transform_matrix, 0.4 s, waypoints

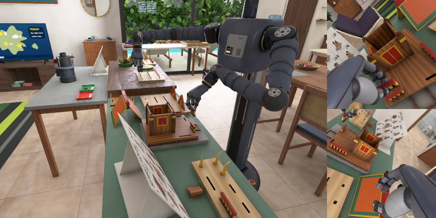R 500 -420 301, 0 0 -100, 45 89 0, 23, tips 15 28 124, 24 65 125, 6 65 125, -10 40 66, -22 39 59. L 399 17 181, 0 1 -100, -95 31 1, 4, tips 14 -37 125, 24 -56 126, 5 -57 125, -10 -43 56, -22 -42 50. Base. Camera 1028 725 632, -47 -76 -44, -85 52 1
right matrix: -0.891 0.453 0.003 0.500 0.453 0.891 0.003 -0.420 -0.001 0.004 -1.000 0.301; gripper: 0.023; thumb: 0.015 0.028 0.124; index: 0.024 0.065 0.125; middle: 0.006 0.065 0.125; ring: -0.010 0.040 0.066; little: -0.022 0.039 0.059
left matrix: -0.308 -0.951 -0.004 0.399 -0.951 0.308 0.006 0.017 -0.005 0.006 -1.000 0.181; gripper: 0.004; thumb: 0.014 -0.037 0.125; index: 0.024 -0.056 0.126; middle: 0.005 -0.057 0.125; ring: -0.010 -0.043 0.056; little: -0.022 -0.042 0.050
base: 0.000 0.000 0.000

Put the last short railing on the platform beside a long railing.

right matrix: -0.891 0.453 0.003 0.500 0.453 0.891 0.004 -0.420 -0.001 0.005 -1.000 0.302; gripper: 0.022; thumb: 0.016 0.027 0.124; index: 0.023 0.065 0.125; ring: -0.010 0.040 0.065; little: -0.021 0.039 0.059
left matrix: -0.314 -0.949 -0.003 0.374 -0.949 0.314 0.003 -0.068 -0.002 0.004 -1.000 0.140; gripper: 0.000; thumb: 0.018 -0.060 0.116; index: 0.021 -0.043 0.121; middle: 0.005 -0.048 0.120
